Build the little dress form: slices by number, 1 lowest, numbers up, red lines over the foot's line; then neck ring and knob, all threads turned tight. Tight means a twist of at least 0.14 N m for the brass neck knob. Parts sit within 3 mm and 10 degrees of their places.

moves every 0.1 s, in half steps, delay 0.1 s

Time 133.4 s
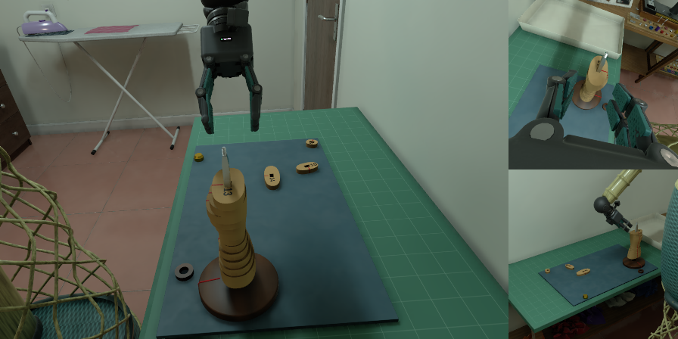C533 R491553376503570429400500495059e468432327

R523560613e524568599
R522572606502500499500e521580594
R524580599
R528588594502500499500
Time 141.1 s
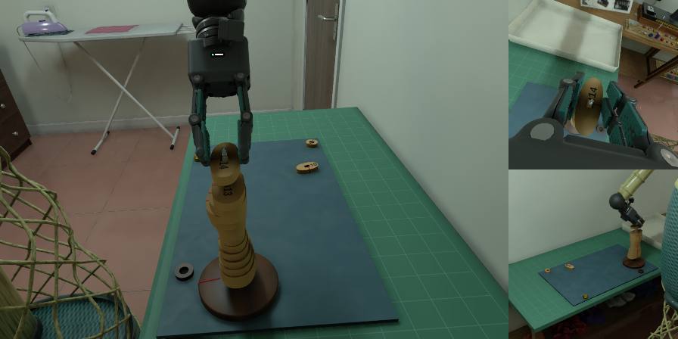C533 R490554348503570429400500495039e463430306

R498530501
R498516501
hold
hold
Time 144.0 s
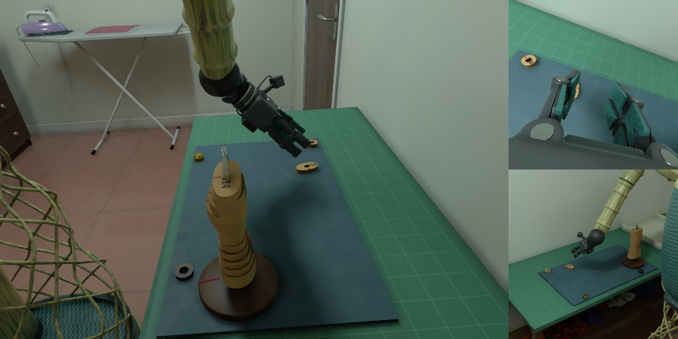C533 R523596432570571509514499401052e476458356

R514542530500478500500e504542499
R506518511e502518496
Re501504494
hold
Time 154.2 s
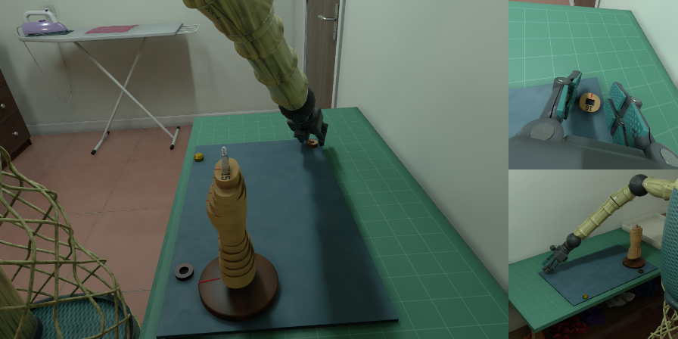C533 R539614475528571565592500460048e476492362

hold
hold
hold
R500500497500500500480
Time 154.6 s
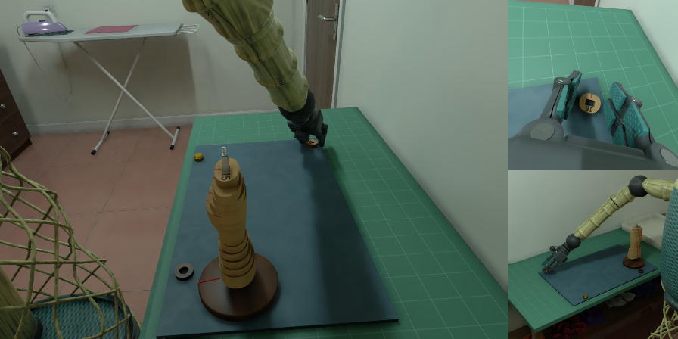C533 R539614475528571565592500460048e476493362

R500500500
hold
hold
R500488500
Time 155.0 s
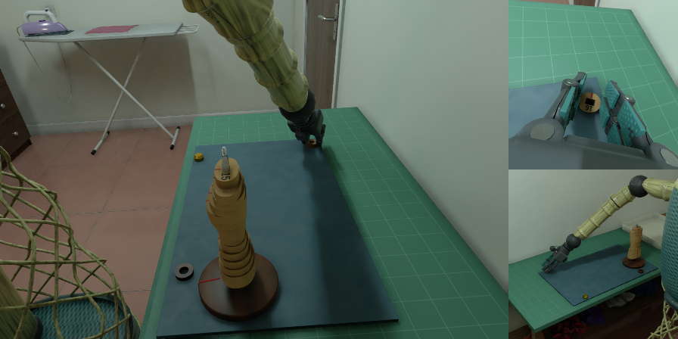C533 R539614475528571565592500460033e476493362

R499466498500502500494
R499438493500516500500
R495412481500540500500
R489402465498558501500e488346546
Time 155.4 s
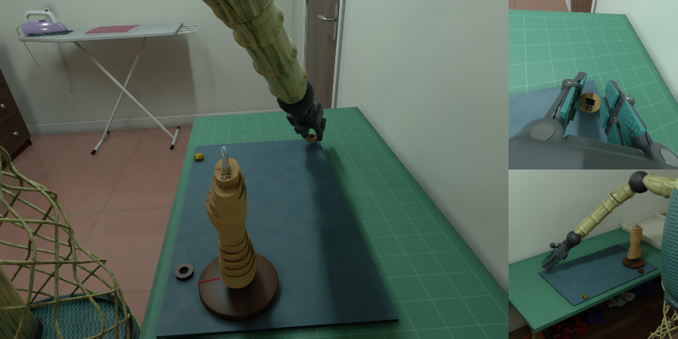C533 R539607475532570564589500455033e476485362

R487406449498566501500
R483416439497570500500
R483424432497574500500
R480430428496576501500e455396565
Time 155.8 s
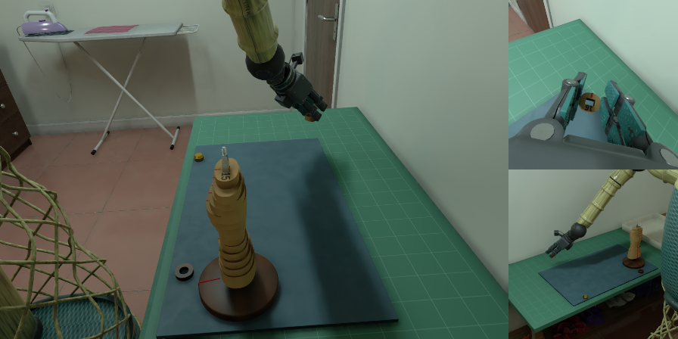C533 R536587465557570543559501419033e472453371

R477436428496576501500e458416556
R476440429498576501500
R476444429498578501500
R474448428498578501500
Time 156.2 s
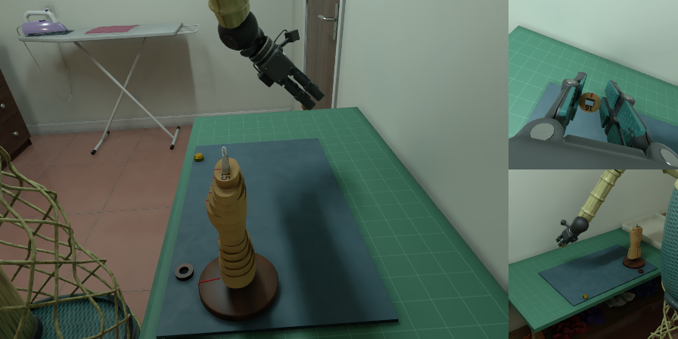C533 R532572449571570505506501400033e464434381

R474450428497578500500
R473454429497578500500
R473456429498576501500
R472460428498576501500
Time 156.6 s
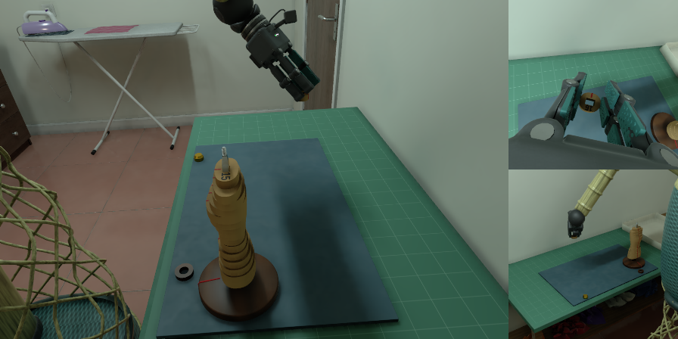C533 R526561433562570465450501413033e460427383

R470460429498578501500
R470460429498578501500
R469462427498578501500
R467466426498578501500
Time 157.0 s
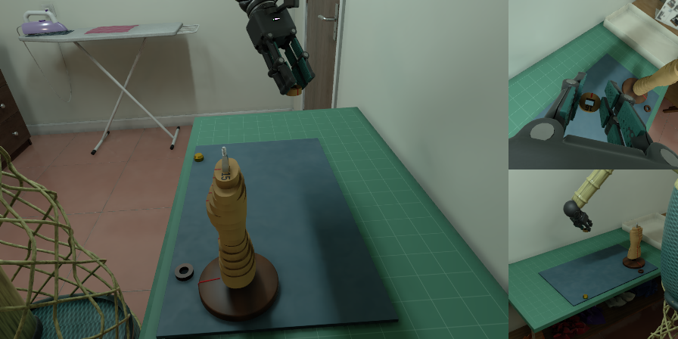C533 R519552417533571437411501454033e461425378

R469468425498576501500
R469470425498576501500
R466472424498576501500
R466474424498576501500e509492426
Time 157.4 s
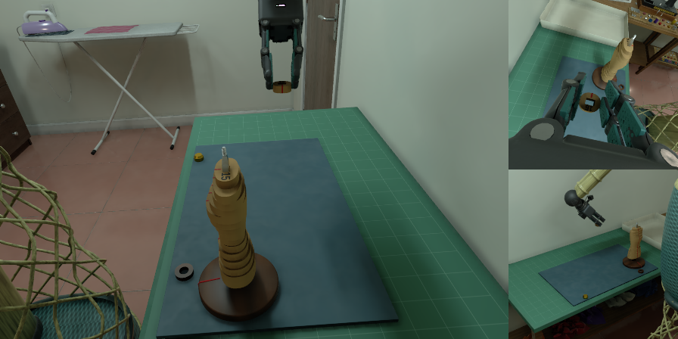C533 R511545400493571430401500510033e464425366

R465476423500574500500e504488417
R464480421500574500500e502488405
R464482418501572502500e499488395
R464486416501570502500e492486390
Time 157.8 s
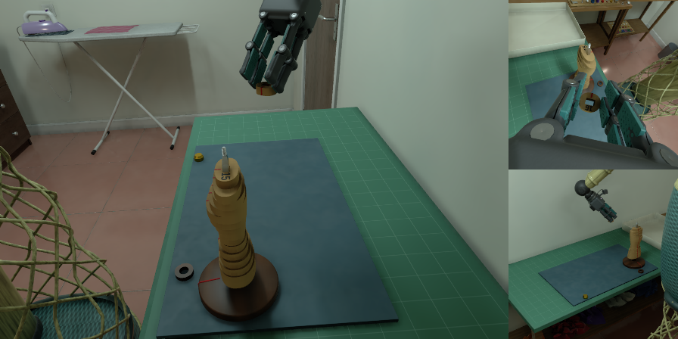C533 R503540383457571444421501561033e465422348

R463492414498570501500
R462496412498568501500
R462502412501564502500
R467504419500554500500
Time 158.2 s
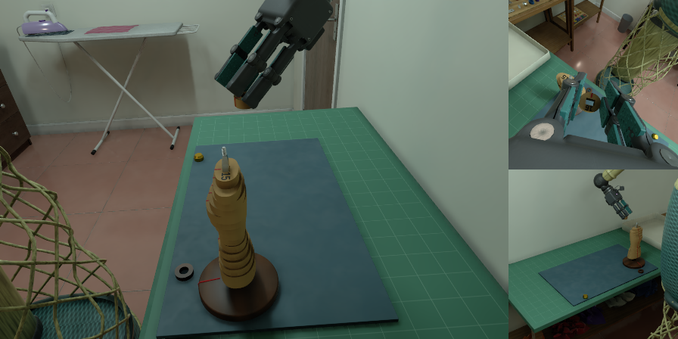C533 R495538364434570473462501593033e461419323

R475508435500542500500e474510392
R484506461500526500500e483520413
R492504484e491512458
hold
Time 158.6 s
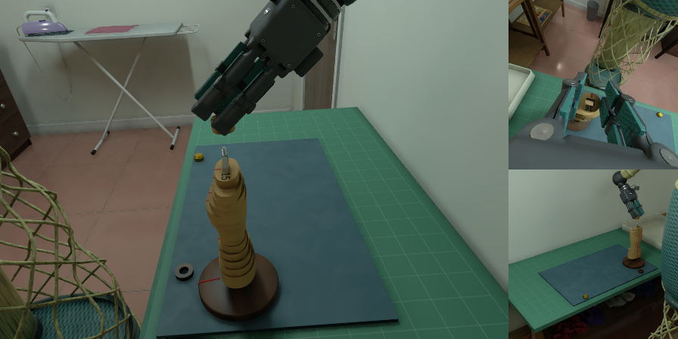C533 R489539350429571496494500600033e456420300

hold
hold
hold
hold
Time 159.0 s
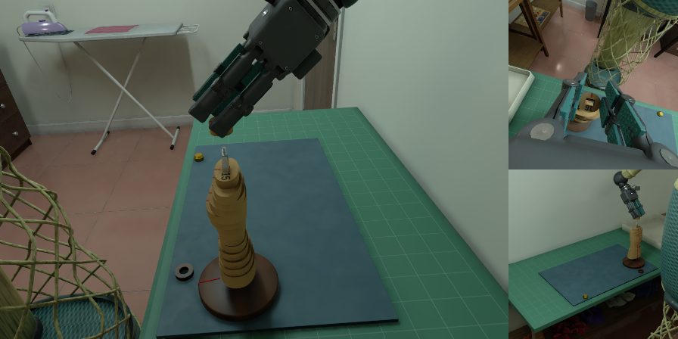C533 R489539350429571496494500600033e455420299

R502500499
hold
R500498500
hold
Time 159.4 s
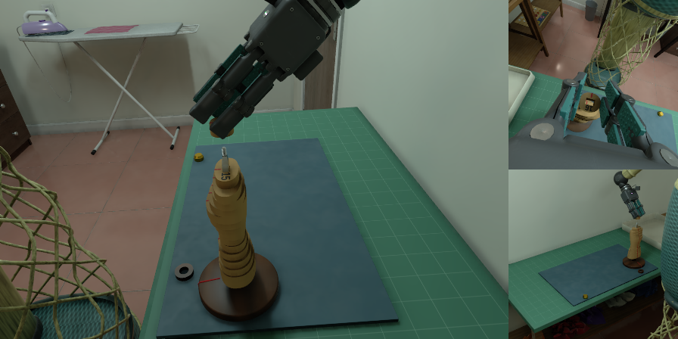C533 R489539349429570496495500600033e455421299

hold
R498516501e507522486
R498534501497500500500e512542477
R500550500e517546489
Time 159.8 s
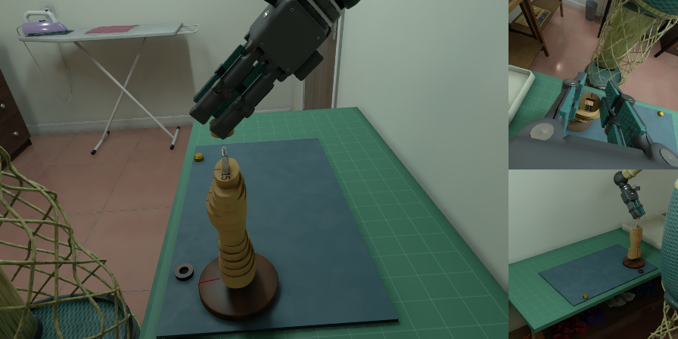C533 R489540350429571496494500600033e456422297

R500554500
R498546501
R500532503
R499518498
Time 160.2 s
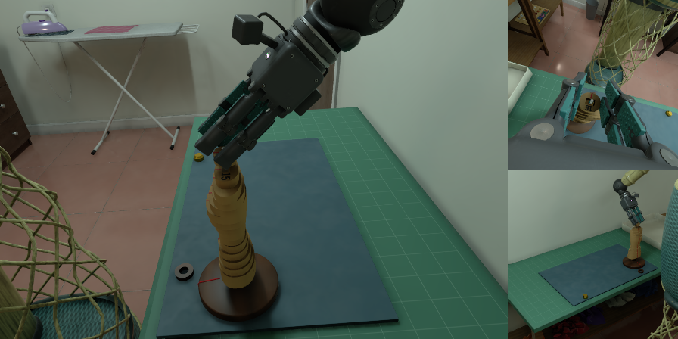C533 R489551350429570495494501600033e459431296

hold
hold
R500500500500500500500
hold
hold
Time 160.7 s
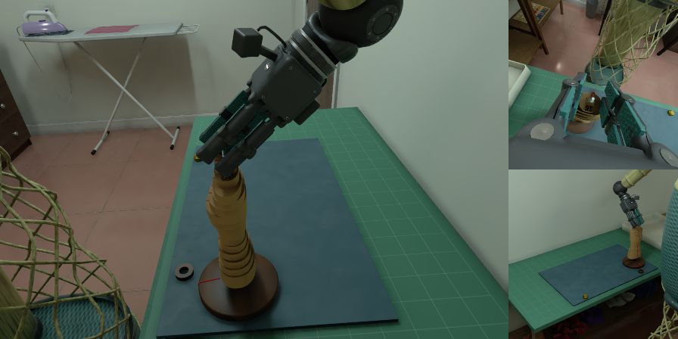C533 R489553350429570496494501600033e460432297

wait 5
R500500500500500500515
hold
hold
hold
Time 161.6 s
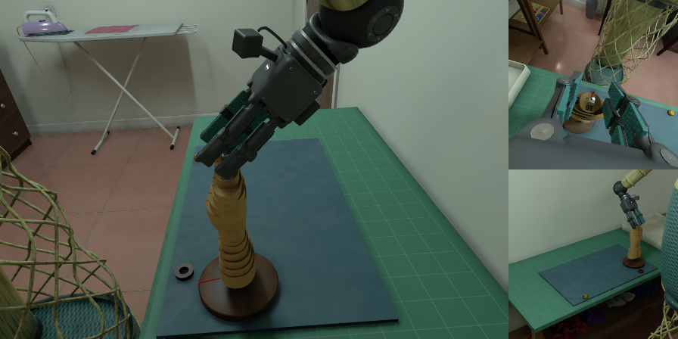C533 R489553349429570496495500600048e460432296

hold
R510488502
R525474502497500500500
R548456507497492497500
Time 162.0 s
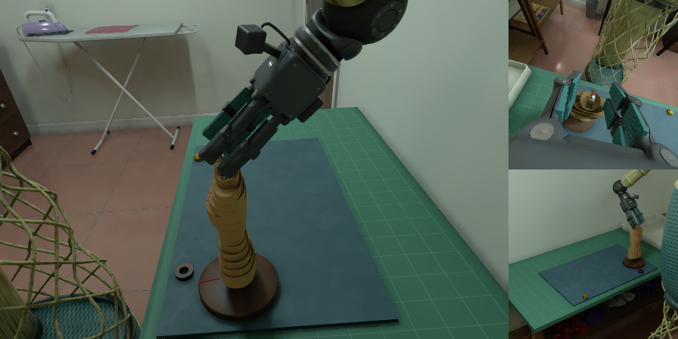C533 R491552350429570496495501600048e460432297

R568442517501478494500
R579448539502462490500
R577470566504448486500
R564500584506440485500
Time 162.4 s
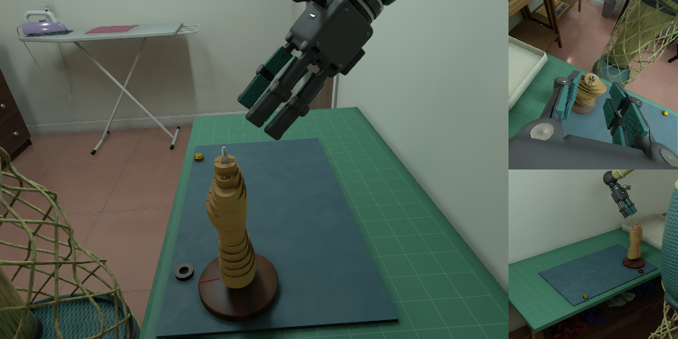C533 R506541355436574482474501597048e462429306

R543526594507436484500
R518548591512434483500
R499560587514432483500e510502569
R479570572514430486500
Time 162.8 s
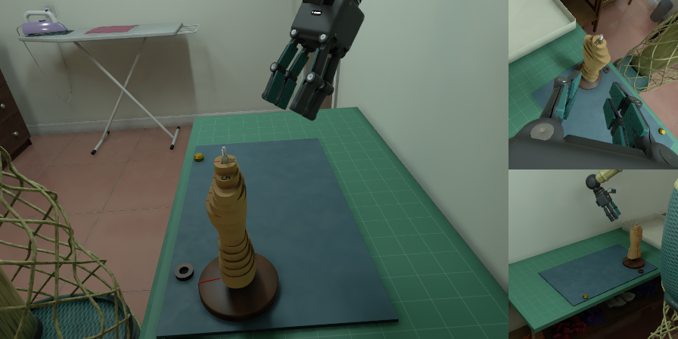C533 R514548375459583462432500573048e467431325

R463574562518428488500
R450576546521430491500
R442574530521430493500
R434574518522430495500
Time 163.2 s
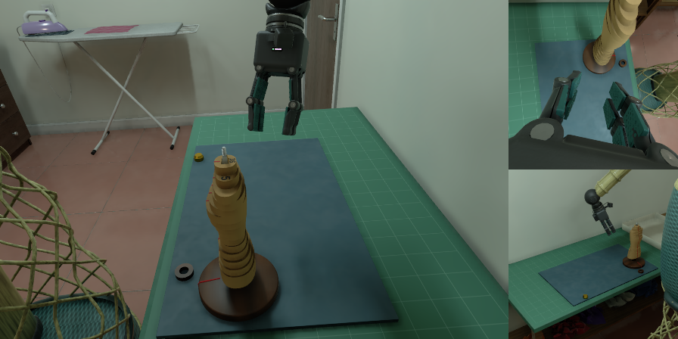C533 R506564387488590458404500528048e468432333

R431570507522430498500
R428568494523430502500
R425566484521430506500
R425566471519430508500
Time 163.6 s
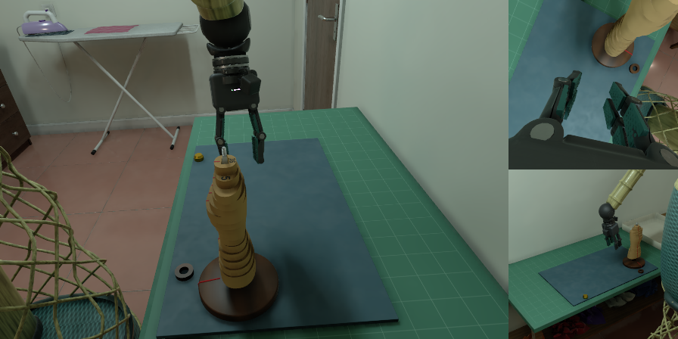C533 R491580387508596472403500474048e469433328

R425564463519432510500
R427564452517432512500
R430562441514434514500
R436562428513436515500
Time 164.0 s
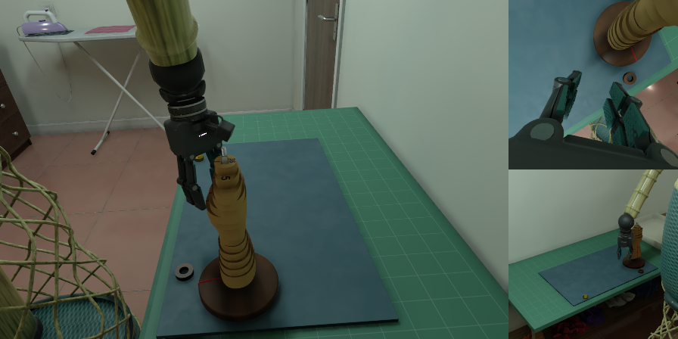C533 R474594378511599490430500428048e469439315

R443562418510438515500
R458552421506448513500
R474538436503464510500
R488522460502480506500
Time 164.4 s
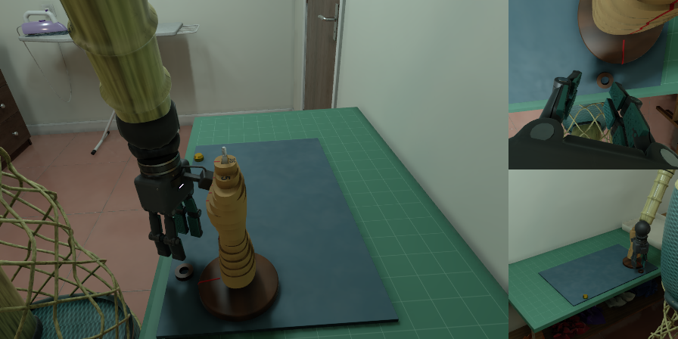C533 R463607362502600500467501406048e467445303

R497508484500492503500
R500500497
hold
hold
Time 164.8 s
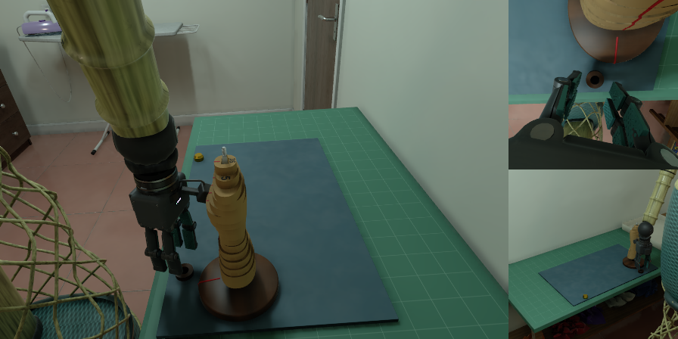C533 R462609358500600500473500404048e466445302

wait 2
R500498503
hold
R500500503
hold
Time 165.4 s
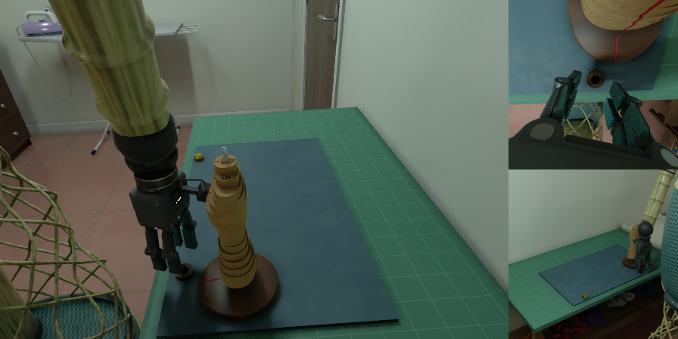C533 R462609358500600500473500404048e466445302

hold
R503520497
R507538496
R510538497
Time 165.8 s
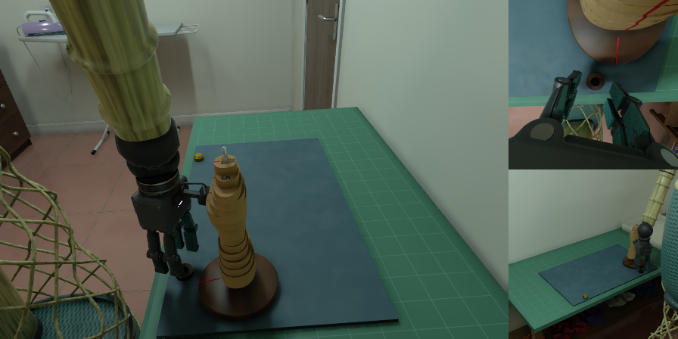C533 R463612358500600500473500404048e467447302

R512530498
R504520499
R502510499
R500504500
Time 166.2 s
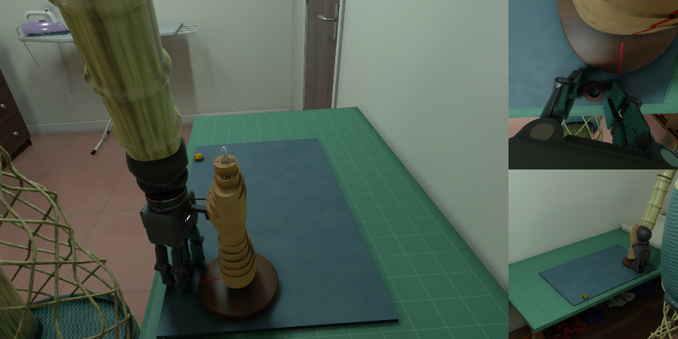C533 R464618358500600500473500404048e469453304

hold
hold
hold
R500500500500500500476
R500500500
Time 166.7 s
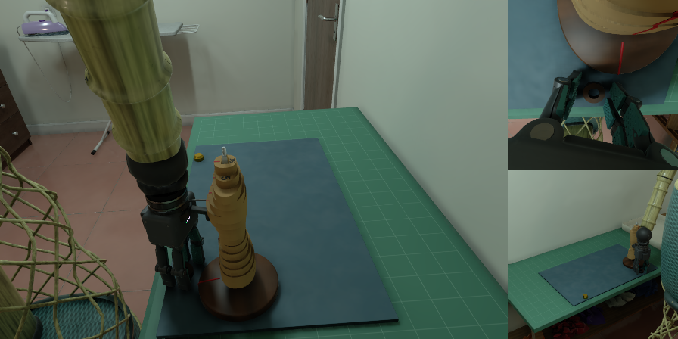C533 R465618357500600500473500404048e469453304

hold
hold
R496488501
R490466503
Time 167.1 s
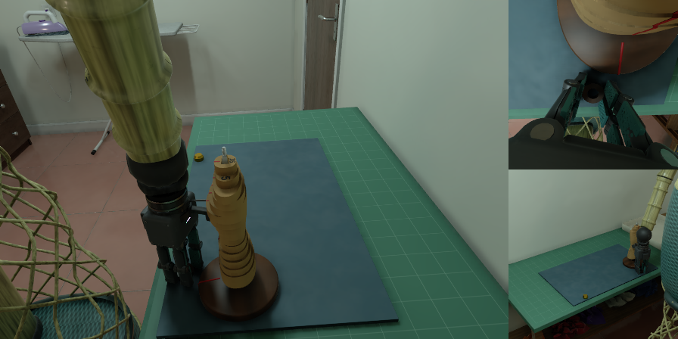C533 R465618357500600500473500404031e469453304

R484434506500506500500e482446484
R482400507500516500500e468418477
R485380507500524500500e457398476
R491374508498530501500e450392477
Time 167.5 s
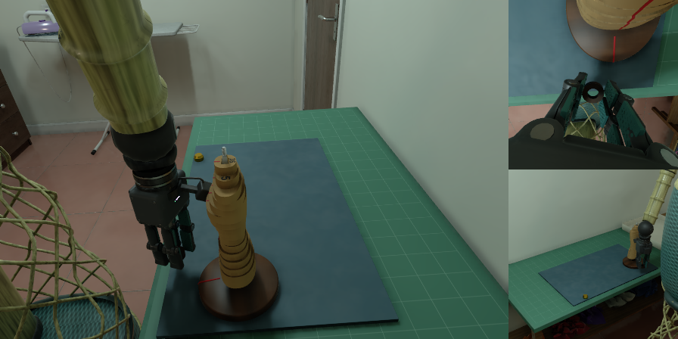C533 R462604358501600500467501406031e465441300

R501372507498532501500
R508374506498534501500
R517376502500536503500
R526378497501536502500
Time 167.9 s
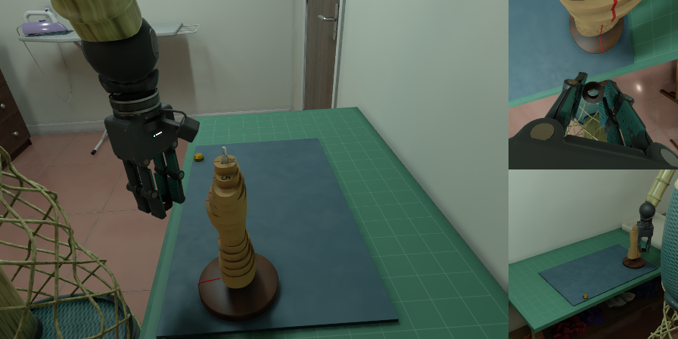C533 R461576359501600500445500416031e452418294

R541382490500536500500
R559390483498536501500
R575402477498534501500
R590416470500530500500
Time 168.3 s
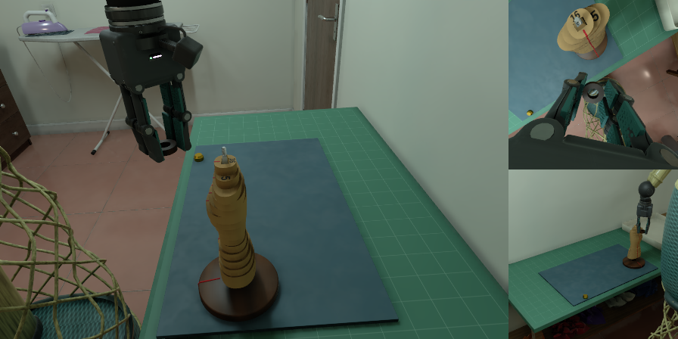C533 R470550357501600500425500434031e436404283

R587436470500524500500
R571456473500518500500
R547474482499510498500
R522490495499504498500
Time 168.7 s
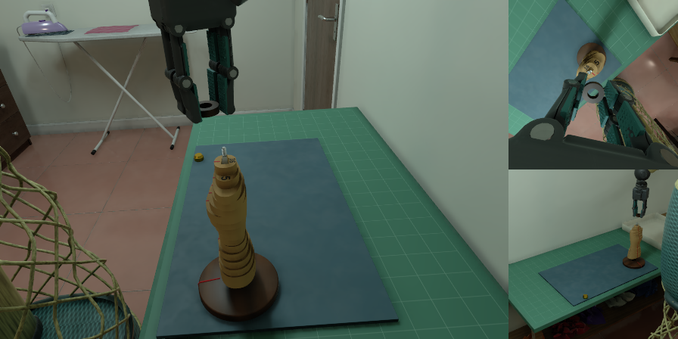C533 R487536350500600500414500450031e430403276

R504498502
hold
hold
R500536500
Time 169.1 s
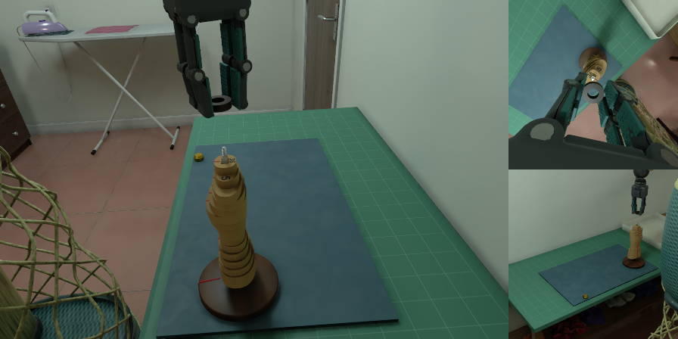C533 R489534350500600500413500451031e430403276

R501572502
R503576503e540526524
R501558502e531520521
R497542503e521518513
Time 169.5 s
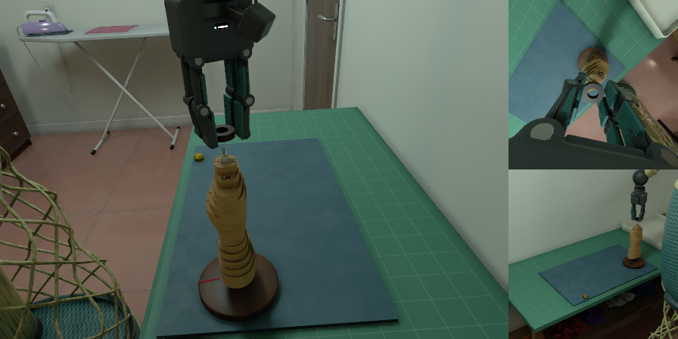C533 R490546350500600500413500451031e436407279

R496532501e516514510
R498516501
R500506500
R500500500
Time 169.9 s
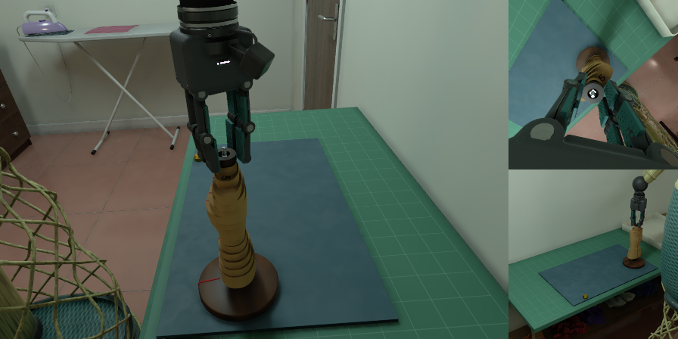C533 R490554350500600500413500451031e440410282

hold
hold
hold
R500500500
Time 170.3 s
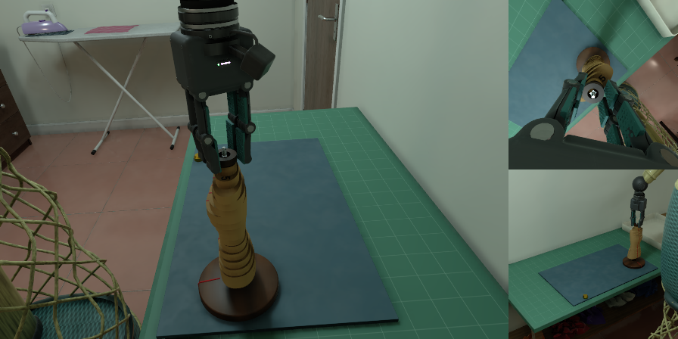C533 R490554350500600500413500451031e440411282

hold
hold
hold
R500498500500500500515
hold
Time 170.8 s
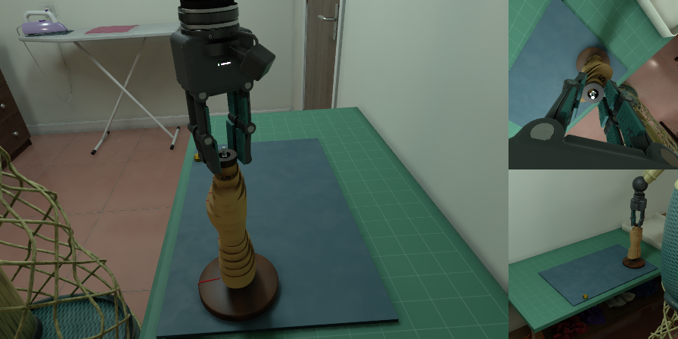C533 R490554350500600500413500451031e440411282

hold
hold
R500490503
R498468501
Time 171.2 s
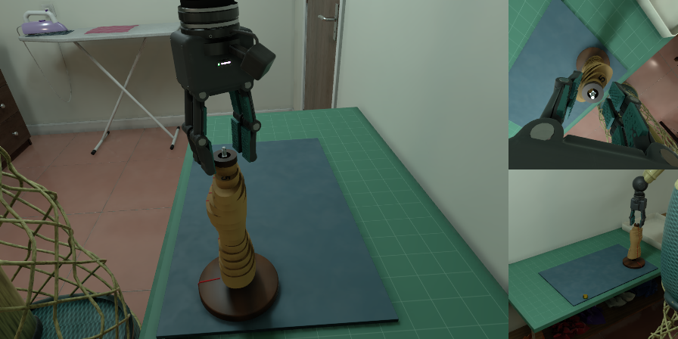C533 R490553349500600500413500451046e440411281

R496440511500494500500
R489416530500482500500
R480416561500472500500e479464512
R473438590500466500500e502470540
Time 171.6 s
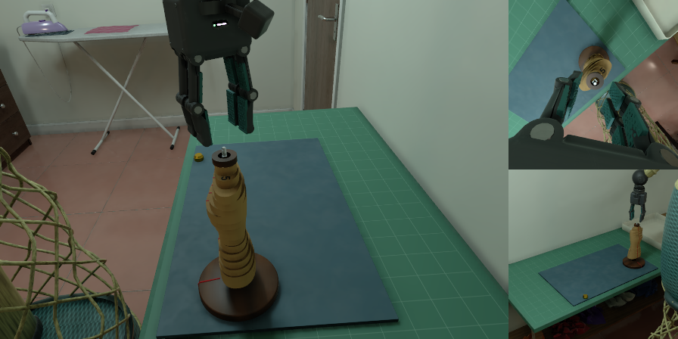C533 R489541352501600500416501446046e434406279

R468468609498462501500e524482561
R465494614500458503500e538494572
R465516612501456502500
R466532610502456499500
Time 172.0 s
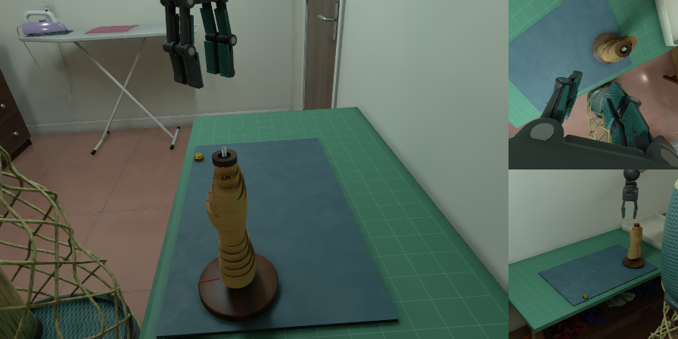C533 R482533375500600499435500424046e438401291

R468546606502454499500
R470556605501452502500e559536591
R470564599501450502500e558542592
R471572594503450500500e555550592
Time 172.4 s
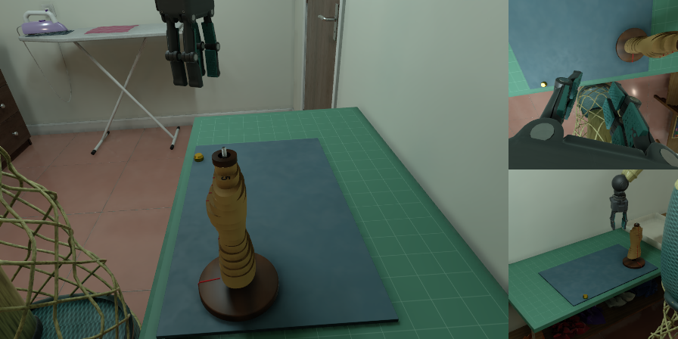C533 R475542398500600499466499406046e451406311

R473578590503450500500e552558592
R475580586503450500500e546564591
R476584584503452500500
R476588582502452499500
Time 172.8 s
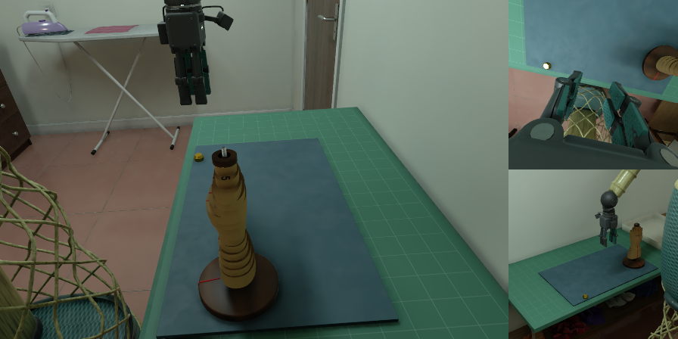C533 R469558418500600499504499400046e462418332

R477590576502452499500
R477592576502454499500
R477596576502456499500e521580592
R476596574502458499500e515582591
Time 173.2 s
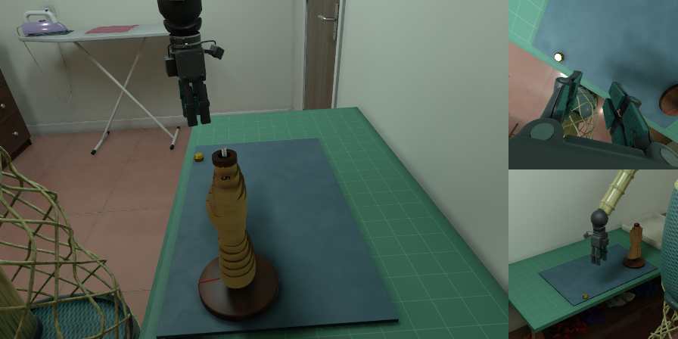C533 R464578436500600499539499408046e470435352

R477596573502460499500e510584585
R477594573503462500500e503588586
R477584566503468500500e498580574
R481564552502478499500
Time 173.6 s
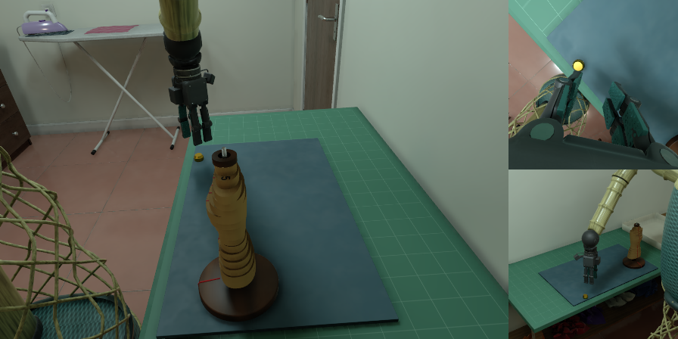C533 R459599452500600500565500424046e472454371

R488538533502488499500
R495516512502494499500
hold
R502500499
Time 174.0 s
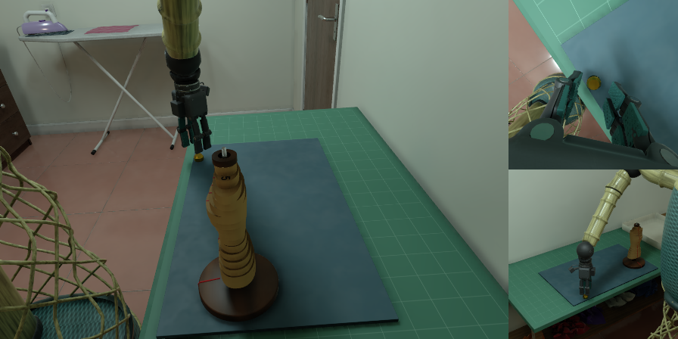C533 R456608460500600500574500432046e471463380

hold
hold
R501520502
R503538503
